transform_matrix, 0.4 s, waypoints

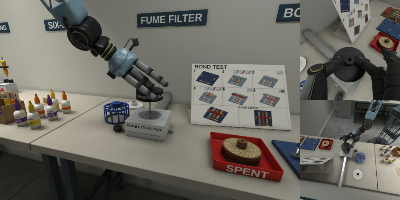R 944 0 201, 76 -3 -65, -3 -100 2, 21, tips 0 -24 175, 30 94 176, 0 20 177, -30 99 175. Camera 720 -564 334, 36 88 -31, 93 -38 0
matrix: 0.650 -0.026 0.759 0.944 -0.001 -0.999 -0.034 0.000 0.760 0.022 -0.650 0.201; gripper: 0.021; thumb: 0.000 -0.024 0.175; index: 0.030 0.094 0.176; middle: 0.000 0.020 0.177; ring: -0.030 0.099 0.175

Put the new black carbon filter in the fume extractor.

matrix: 0.650 -0.026 0.759 0.944 -0.001 -0.999 -0.034 0.000 0.760 0.021 -0.650 0.154; gripper: 0.006; thumb: 0.000 -0.005 0.167; index: 0.030 0.095 0.176; middle: 0.000 -0.008 0.165
